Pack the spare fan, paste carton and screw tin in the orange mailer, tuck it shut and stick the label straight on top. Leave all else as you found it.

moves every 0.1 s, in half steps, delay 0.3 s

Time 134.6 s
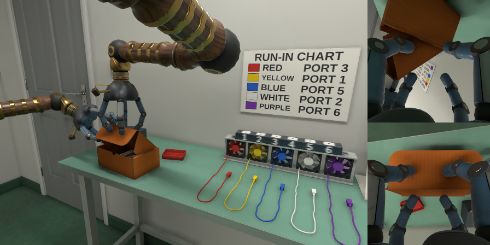C515 R441559462500600500484500599076t500452679i548499679m500548679r453500679e521492396 L419571491589543482470582548080t500551679i551501679m501451678r449500679e294536421

R497522492529500480500e487492513
R497522492529500480500i499502500e483500512 L490496508i500498500
R497524491530500477500i499502500e477508512 L470492525e495484516
R494528487527500480500r499500500e473512514 L464492536506500504500t500495500i494500500m500507500r507500500e489474523
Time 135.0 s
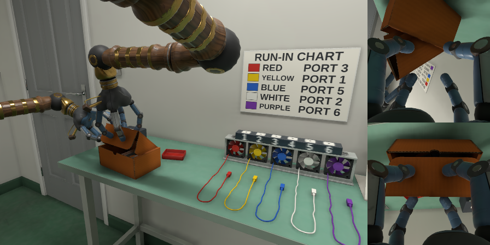C515 R441563462515597521482482597077t500452679i549499679m500548679r452500679e521491396 L419571491588543482470582548081t500551679i551501679m500450679r449500679e294536421

R490532484522500484500e472516512 L470494536517500513500t500489500i488501500m500512500r512500500
R492526482508500493500e484518503 L484496529527502516500t500488500i487501500m500513500r513500500
R492514482487502506500e501512496 L495496523530502519500t500488500i487500500m500512500r513500500
R492512482476502517500i499503500m503498499r501499499e509514489 L503498516531502521500t500496499i493500498m500507498r507500498
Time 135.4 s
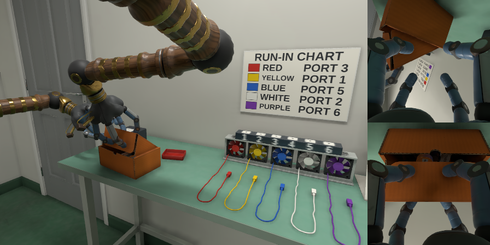C515 R440568461529586541478464591077t500452679i548500679m499548679r452500679e517492399 L414570496588544482469581550078t500549679i550499679m500451679r450500679e292533423

R488520479478500516500i499501500r502498499e508518487 L506498513532500519500t500486494i479500491m500522490r521500490
R486530477485500512500i500499500m503497499e501522489 L506498513532500519500t500499500i498500499m500502499r502500499
R490534482491500505500m503497499e496522493 L505498513530502519500t500492497i489500495m500511495r512500495
R494534487r502499500e494518496 L506498513530502519500t500505503i508500504m500491504r492500504
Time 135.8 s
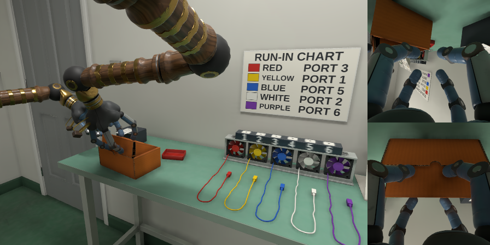C515 R438572458527589537479467592079t500452679i548501679m498550679r450501679e516495398 L412570503580559492460564566050t500535679i535500679m500466679r465500679e289526428

R497528492m502497499r501500500 L506498513532500519500t500498500i498500500m500502500r502500500
R501516496m502497500 L508498510532500519500t500491496i487500495m500513495r512500495
Rm502497500 L508498510531502521500t500502502i505500503m500495503r495500503
R501502496499500503500 L508500512531502521500t500506503
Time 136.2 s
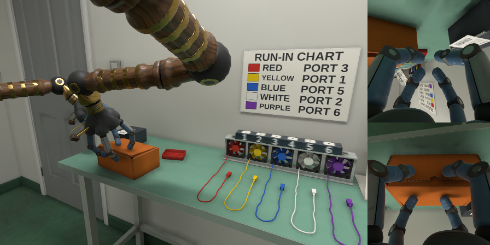C515 R435580454522592531481473594077t500452679i548500679m500549678r452499678e516499396 L413571507571570506453541579033t500528676i525500675m500476675r476500675e286520432

L506502513532502519500i512500505r488500505
L506500513532502519500
Rm502496500r499500501 L506500511530500519500
L508500512530500519500m500499500
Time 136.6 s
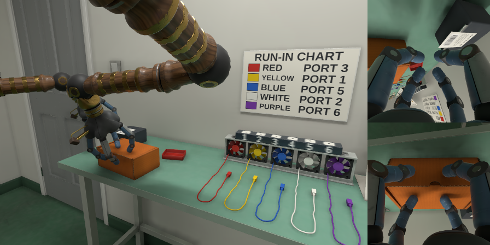C515 R435581454522592531481473594077t500452679i548500679m500549679r452500678e516500396 L414571510561576520451517585032t500528677i524500676m500476676r476500676e286516435

L508500512532502519500
L506502513532502519500
L508502510532500519500
R501504497 L508502510531500521500
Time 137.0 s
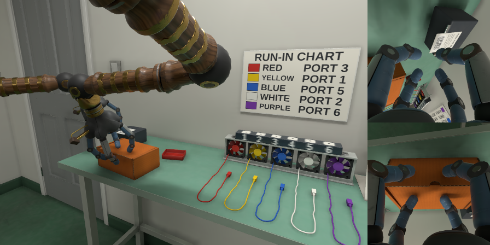C515 R435581454522592531481473594077t500452679i548500679m500549679r452500679e516500396 L415572514550577539452487587045t500532679i532500679m500468679r468500679e288516437

L508502512531502521500
L505502509524500515500
L504500501513500506500
Rm502496499 L501498497
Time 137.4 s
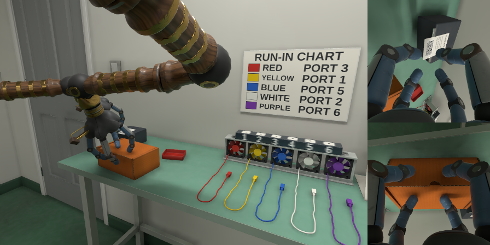C515 R435581454522592531481473594077t500452679i548500679m500548679r452500679e516500396 L416572518539573557457460581045t500532679i532500679m500467679r468500679e292519438

Rr498501501
hold
R501490496t500505500i494500500m501493500r505500500 L502510499
R502466493496498501500t500511500i489500500m500488500r511500500 L502530499
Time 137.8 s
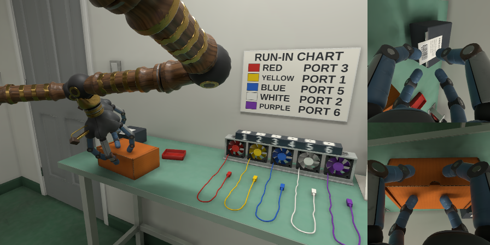C515 R435581454522592531481472594077t500452679i548500679m500548679r452500679e516500396 L417572520535568564461448576045t500532679i532500679m500467679r468500679e295521438

R515452499491500505500t500512500i488500500m499488500r513500500 L505538502500502500500
R535456509481500513500t500512500i488500500m499488500r512500500e536474488 L507534508
R551466519474500517500t500512500i487500500m500488500r513500500 L512522515
R558474522473500520500t500512500i487500500m500488500r513500500 L513512521
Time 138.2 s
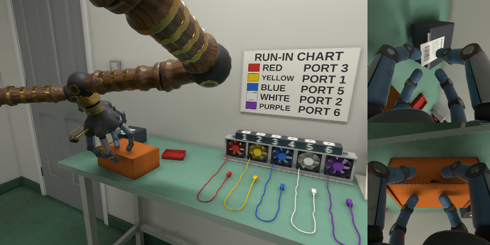C515 R435578453521593530481474594065t500457679i543500679m501542679r457500679e516499396 L417576520535568564461449576045t500532679i532500679m500467679r468500679e295522438

R559478524473500520500t500512500i487500500m500487500r513500500 L514506523
R561478524473500520500t500512499i487500499m500487499r513500499 L513506521
R558478522473500520500t500503499i495500498m500495498r506500498 L509502514t500495500i495500500m500505500r505500500
R558478522473500520500t500503498i494500497m500494497r506500497e509488497
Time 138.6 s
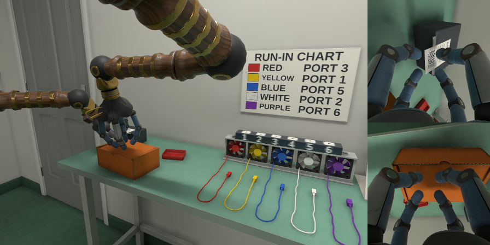C515 R442571456512598517483485597038t500471679i530500679m500529679r470500679e525495392 L419581523535568564461449577045t500532679i532500679m500467679r468500679e298524439

R556478523473500520500t500503500i497500500m500497500r503500500e501488504 L499494498t500495500i494500500m500505500r505500500
R558478522472500518500t500502499i497500499m500497499r503500499e494490508 L499494496t500495500i494500500m500506500r506500500
R558482520474500517500i498500499e486492515 L499494496t500495500i494500500m500506500r505500500
R558480522474500517500t500500501i499500501m500500501r501500501e478490522 L499494496t500495500i494500500m500506500r506500500
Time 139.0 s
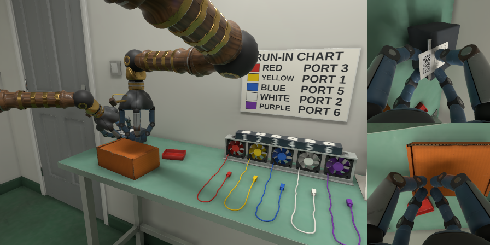C515 R456567461495600493483506598015t500482678i517500678m500517677r484500678e529493389 L421583527535569564461449577038t500528679i529500679m500471679r471500679e301523441

R544484517479500513500t500500501i500499500m500500501r500500501e476490523 L499494496t500495500i494500500m500506500r506500500
R521492506t500501500i498500499m500498499r502500499 L498494494t500495500i494500499m500506499r506500499
R504498499498500501500t500501501i500500501m500500501r500500501 L500492494t500495500i494500499m500506499r506500499
Rt500501500i499500500m500498499r502500499 L500492494t500495500i494500500m500506500r506500500
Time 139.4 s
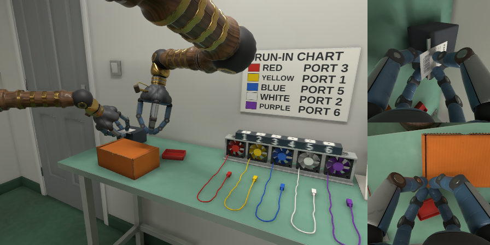C515 R469562466481595473481523595010t500484678i514500678m500514677r486500678e528491391 L421582527535568564461449577026t500522679i522500679m500477679r477500679e300523441

Rt500502499i497500499m500497499r503500499 L501494496t500495500i495500500m500505500
Rt500501500i501500500m500500501r499500500 L501496496t500495500i494500500m500505500r505500500
Rm500501501r498500501 L501496496t500495500i494500500m500506500r506500500
Ri501500501 Lt500500499i498500499m500506499r506500499
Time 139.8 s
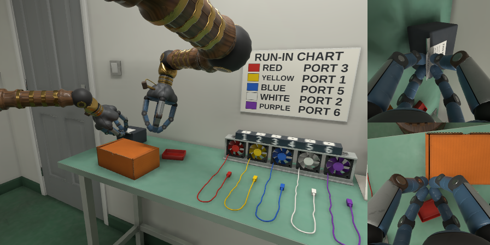C515 R471561467478592469480527594009t500485679i514500678m500514678r487500678e526490392 L420581527535568564461449577012t500516679i516500679m500484679r484500679e300523441

Lt500497498i495500497m500504497r504500497
Lt500496498i493500496m500506496r505500496
Lt500495498
L499490496t500496498
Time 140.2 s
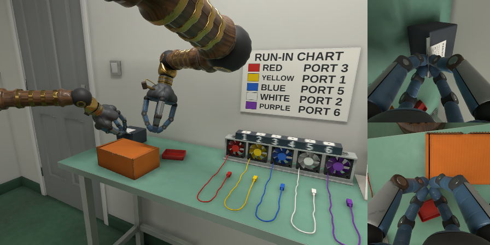C515 R471561467478593469480527594008t500486679i514500678m500514679r486500678e526490392 L420580526535568564461449577005t500513680i512500681m500488681r488500681e300523441

L497478492
L497470491r505500497
L496468489
L495464487
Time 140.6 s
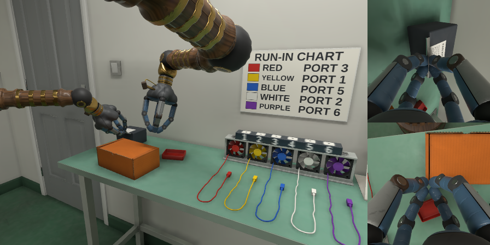C515 R471561467478593469480527594008t500486679i514500679m500514679r486500679e526490392 L420580526535568564461449577004t500512679i511500680m500488680r488500679e299522441

L492456484
L497452472500502500500
L506454456
L517462439500502500500
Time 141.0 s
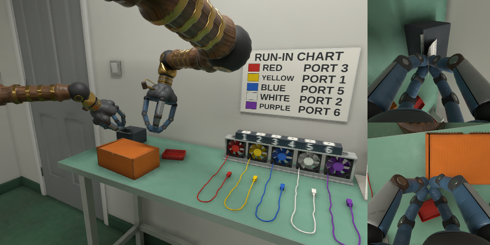C515 R471561467478593469480527594008t500486679i514500679m500514679r486500679e526490392 L419573524535568564461449576004t500512679i511500680m500488680r488500679e297520441

L530472420500504500500
L537480409500506500500e518522496
L540484406501506502500e522526497
L540490406500506500500
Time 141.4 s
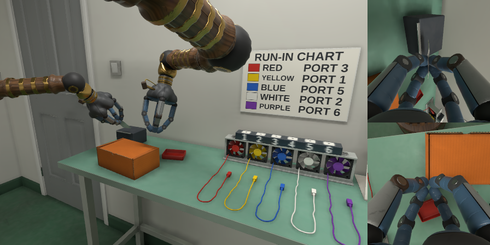C515 R471561467478593469480527594008t500486679i514500679m500514679r486500679e526490392 L420564516536568563462449577004t500512679i511500680m500488680r488500679e294518441

L540496406500506500500
L540500406
L540500406501504502500
L539500404500506500500
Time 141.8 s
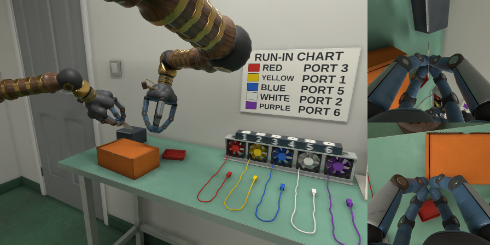C515 R471561467478593469480527594008t500486679i514500679m500514679r486500679e526490392 L428560496539568562465449578004t500512679i511500680m500488680r488500679e298522439

L538500407500506500500e542534494
L530502426
L514502466
L503500490500502500500
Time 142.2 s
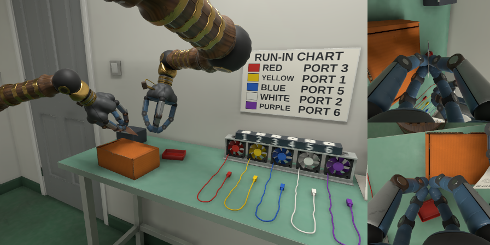C515 R471561467478593469480527594008t500486679i514500679m500514679r486500679e526490393 L435561478541568561468448579004t500512679i511500680m500488680r488500679e305529439

L500498500
hold
hold
R499498498 L498516494
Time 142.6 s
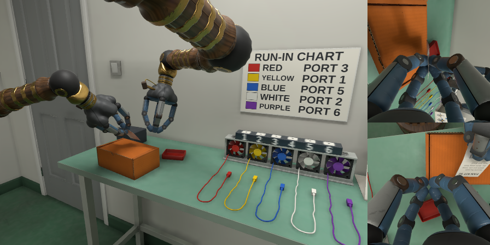C515 R471561467478593469480527594008t500486679i514500679m500514679r486500679e526490393 L440561466542568560470448580004t500512679i511500680m500488680r488500679e309532438

R496498501 L497534492
R495498504 L497538491
R495498504 L494534489
R497498503 L494530487
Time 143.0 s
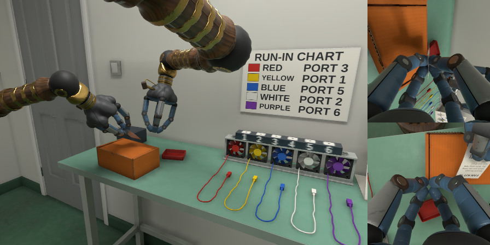C515 R471561467478593469480527594008t500486679i514500679m500514679r486500679e526490393 L440561466543568560470448580004t500512679i511500680m500488680r488500679e309532438

R495498504 L494526487
R495498504 L494522487
R496498501 L494520487e494506489
R498498501 L497512491e497506492
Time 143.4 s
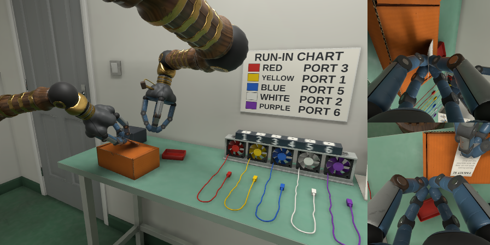C515 R470561469478593469480527594008t500486679i514500679m500514679r486500679e525490394 L439571464543568560470448580004t500512679i511500680m500488680r488500679e307533435

L499504496e501502497
hold
hold
R473510503
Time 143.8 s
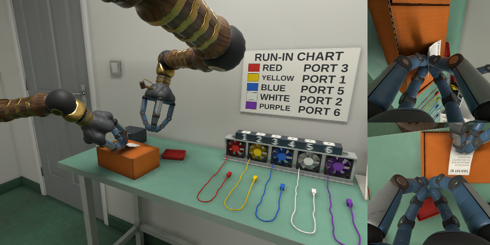C515 R469561470478593469480527594008t500486679i514500679m500514679r486500679e523490395 L438575462543568560470448580004t500512679i511500680m500488680r488500679e305534433

R444522509
R432526511e453510529
R434526510e454506526
R436526511
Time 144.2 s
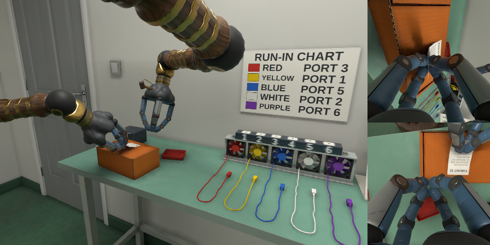C515 R467562471478593469480527594008t500486679i514500679m500514679r486500679e522490396 L438575462543568560470448580004t500512679i511500680m500488680r488500679e305534433

R439528508
R459532504
R482536498
R496530495
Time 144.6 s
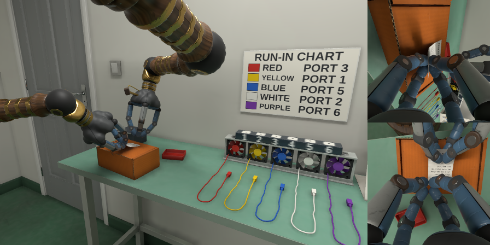C515 R454568473479592468480527594008t500486679i514500679m500514679r486500679e511493402 L438575462543568560470448580004t500512679i511500680m500488680r488500679e305534433

R501522496
R501514497
R499510496 Lt500498499i495500497m500504498r504500498
Rm499502501 Lt500499499i499500499m500501499r501500499
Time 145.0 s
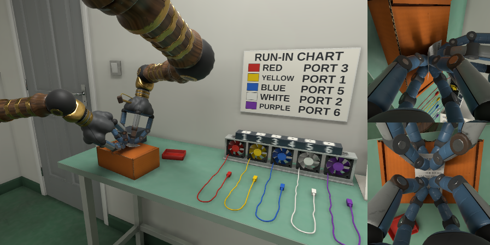C515 R446575474479592468480528594008t500486679i514500679m500514679r486500679e506497403 L438575462543568560470448580004t500512679i511500680m500488680r488500679e305534433

Rm498503502r497502502 Lt500501500i501500500m500499500r499500500
Rm498504502 Lt500501500i501500500m500499500r499500500
Rm498504503r496503503 Lt500502500i502500500m500498500r498500500
Rm497505503 Lr499500500
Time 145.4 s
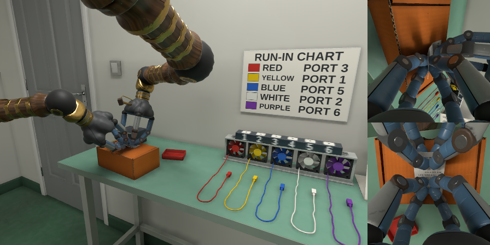C515 R447577474479593469480527594006t500486679i514499679m501512677r488498677e506497403 L438575462543568560470448580005t500512679i512500680m500488680r488500679e305534433

Li502500500
Rm497506503r495504503 L498498494
L497498492
Rm496507503r494504503 L494498489i501501500
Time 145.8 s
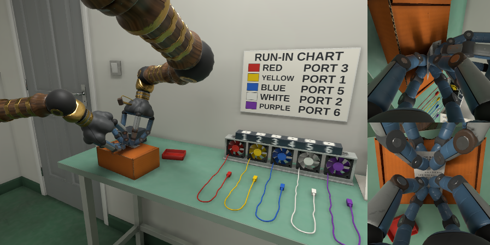C515 R447577474479593469480527594006t500486679i514499679m501512678r488498678e506497403 L438575462543568560470448580009t500514679i513499679m500485680r486500679e305534433

Rm496507504r494505504 L492496488
Rm496508504r493505504 L491496486
L493498486
Rm497508504r493505503 L493498486m500501499
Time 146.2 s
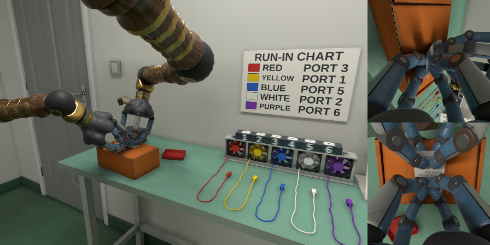C515 R446577474478593469480527594006t500486679i514499679m501512678r488499678e506497403 L437575462543568560470448580010t500514679i515500680m500485680r486500679e304534432

Rr492505503 L490498484
Rm497509504r492505504 L490500482i500500499
Rr492505504 L489498480
Rr492505504 L486494477
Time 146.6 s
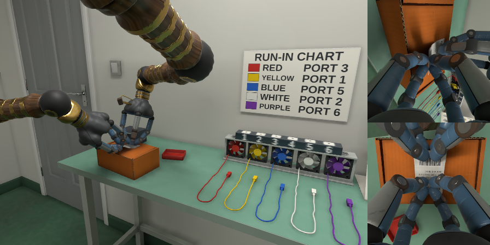C515 R446577474479593469480527594007t500486679i514500679m500513678r488499678e506497403 L435575459543568560470448580010t500514679i515500680m500485680r486500679e303534432

Rm497510505r491505504 L485490475e489500491
L490494484
L497498492
Rm497511505
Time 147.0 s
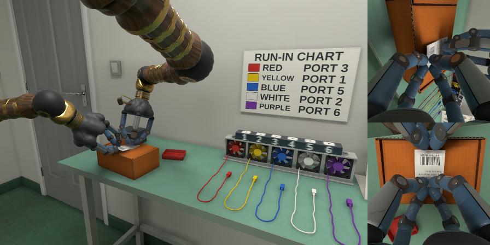C515 R446577474479593469480527594007t500486679i514500679m500513678r487499678e506497403 L432574455543568560470448580009t500514679i514500679m500486679r486500679e300533431

Rr491505504
R501508496r490506505 L497496499498500501500t500503500i503500500m500497500r497500500
R501498496 L474478498496498499500t500508500i508500500m500491500r491500500
R501490496504500499500m497512506e507490502 L447462506491494499500t500513500i513500500m500486500r486500500
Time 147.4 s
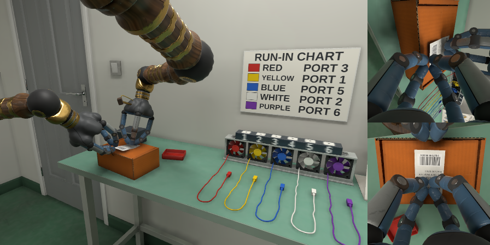C515 R446577474478593469480527594007t500486679i514500679m500513678r487500678e506497403 L431574453543568560470448580009t500514679i514500679m500486679r486500679e299533430

R495488491514500491500r491504504 L434462535486488496500t500516500i517500500m500483500r483500500
R491490486524500483500m499507503 L433470565480484496500t500517500i518500501m500482501r482500501e439456487
R489492480529500480500m501504501r498500501 L434474580477484495500t500517500i519500501m500482501r482500501e443454488
R491492480531500479500m502498499r504497498 L435474582477484495500t500517500i518500500m500482500r482500500e447448495
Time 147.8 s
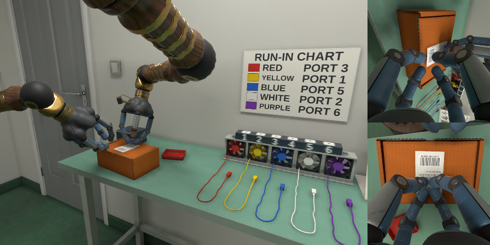C515 R446576474480594471480525595013t500486679i514500679m498519681r482504681e507496403 L423569454541571557467453582030t500525679i524500678m500476678r476500679e294529429

R489490480531500479500m502492496r507495496 L433474582477484495500t500517500i518500500m500482500r482500500e457446498
R490492482528500482500m502492496r507496497 L433472582477484495500t500517500i518500500m500482500r482500500e464448500
R494508487515500488500m501494497r504498498 L433474582477482495500t500517500i518500500m500482500r482500500e467452503
R498522494505500496500 L436474583477482495500t500514500i515500500m500485500r485500500e473454507
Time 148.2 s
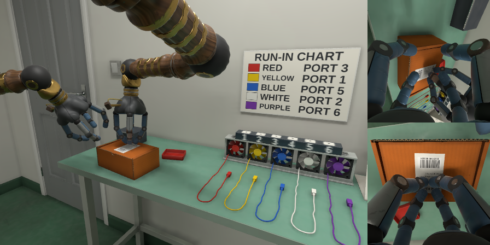C515 R444574472495600493483506598016t500486679i514500679m498522682r480503682e515494399 L408564472537578550455468584074t500548679i546500679m500454679r454500679e280519426

R501524497 L436474583477484495500e480454511
R504520499 L439476576480486496500
R501512497 L462484545489490498500
R501506496 L489494512496496499500
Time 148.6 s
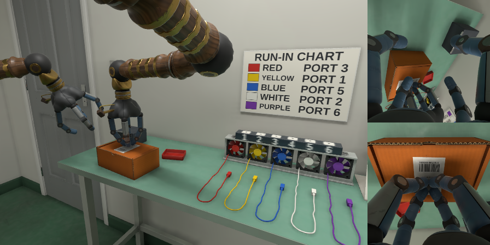C515 R443576470502600503483498599009t500486679i514500679m500515679r485500679e517493398 L395559488535584541445483582112t500566679i565500679m500435679r435500679e272508426

R501494496
R497480492t500499501i501500501
R481474469 L501498496
R465482447e502498499
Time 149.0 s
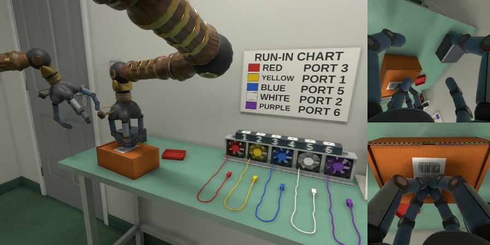C515 R443578470502600503483497599008t500486678i513500678m500514679r486500679e517494398 L387556499534588534439494579119t500570679i569500679m500431679r431500679e270502428

R473504458
R493520486
R501526497
R502520499
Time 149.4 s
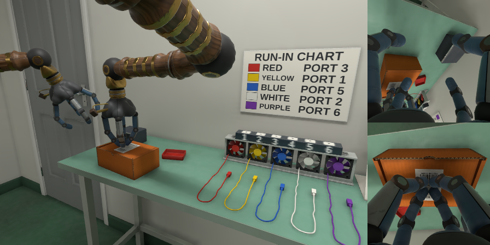C515 R438574463502600503483497598009t500485679i514500679m500514679r486500679e518494397 L387556499534588534439493579120t500570679i569500679m500431679r431500679e270502428

R501510497
R501508497i501500500
R501494497
R503476497t500497500i504500500m500503500r498500500
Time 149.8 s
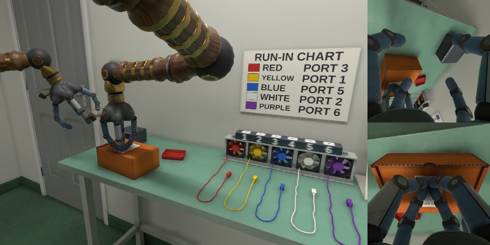C515 R438578463502600503483498599008t500486679i514500679m500514679r486500679e518496397 L387556499534588534439493579120t500570679i569500679m500431679r431500679e270502428

R510448486t500491499i509500500m500508500r492500500e518474498
R521430469503500501500t500487499i513500500m500513500r487500500e538466487
R543438445503500503500t500484500i516500500m500517500r483500500e561478462
R557454426502500506500t500483501i518500501m500518501r482500501e575492441
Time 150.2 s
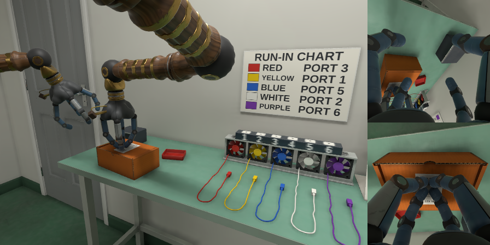C515 R438576463502600503483498599010t500485679i515500679m500515679r485500679e518495397 L387556499534588534439493579120t500570679i569500679m500431679r431500679e270502428

R564460417502500506500t500483501i518500501m500519501r481500501e579496428
R566462416502502506500t500483500i518500500m500519500r481500500e578496420
R564462417502502506500t500483500i518500500m500518500r481500500e575494415
R563462417500500506500t500483500i519500500m500518500r482500500e568492413
